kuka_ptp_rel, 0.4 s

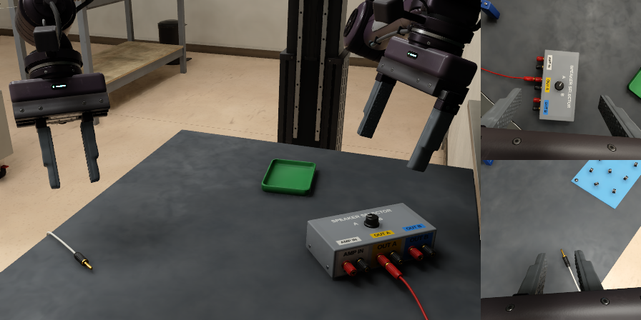R joints 91 15 -126 46 -27 24 -81, 752 -115 942, 40 37 -84, 68 -74 0, 36. L joints 32 -11 23 89 -9 -107 -60, 604 246 978, 21 -26 -94, -78 -63 0, 100. Torso joints 787. Camera 1235 273 1229, -86 -30 -41, -34 94 0

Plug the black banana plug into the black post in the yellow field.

R: PTP_REL {A1 0.12, A2 -0.06, A3 -0.20, A4 0.04, A5 0.12, A6 0.08, A7 0.22}
L: PTP_REL {A1 0.01, A2 0.04, A3 -0.09, A4 0.04, A5 0.22, A6 -0.06, A7 -0.13}
SET_torso({t1 -36.3})
